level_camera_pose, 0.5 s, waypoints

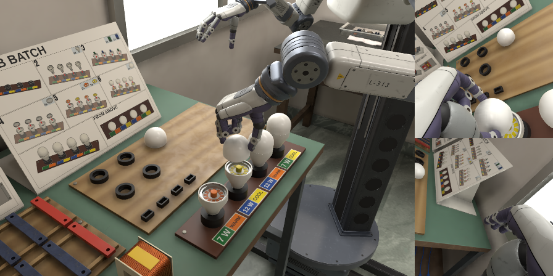R 39 370 1143, -30 94 -15, -84 -34 -43, 96, tips 15 -12 123, 21 106 124, 4 106 125, -13 107 122, -28 104 102. L 64 394 590, 0 100 1, 92 0 -39, 29, tips 15 -16 124, 15 -75 126, 6 -45 63, -10 -42 56, -22 -42 50. Base. Camera 1358, 1 55 84, 100 -1 0
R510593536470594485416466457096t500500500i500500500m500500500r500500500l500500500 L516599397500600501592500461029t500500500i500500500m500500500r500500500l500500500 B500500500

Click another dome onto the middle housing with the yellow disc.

L517602396500600500592500461013t501482497i501516497r499501501l501501500
